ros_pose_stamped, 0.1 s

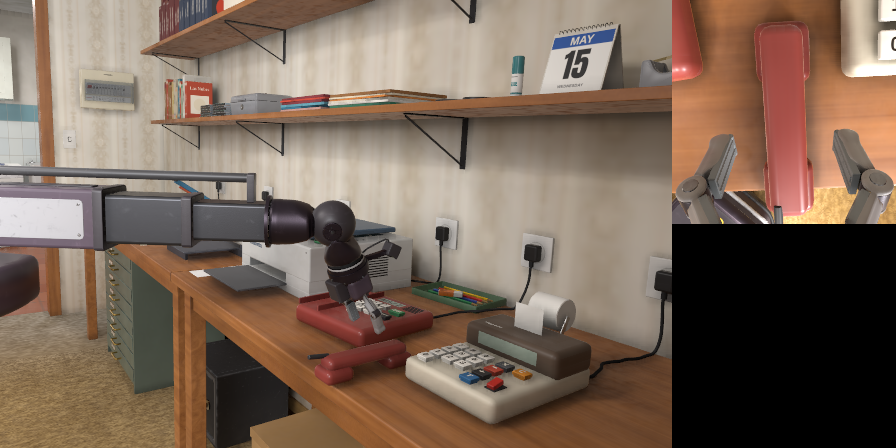R 779 185 88, 28 29 -92, 70 -71 -1, 60. Camera 886 -698 392, -18 97 -15, 98 19 3
pose: {position: {x: 0.7786, y: 0.1847, z: 0.0880}, orientation: {x: -0.905, y: -0.373, z: -0.188, w: 0.081}}
gripper: {position: 0.0597}

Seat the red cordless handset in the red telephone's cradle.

pose: {position: {x: 0.7785, y: 0.1846, z: 0.0799}, orientation: {x: -0.905, y: -0.373, z: -0.188, w: 0.081}}
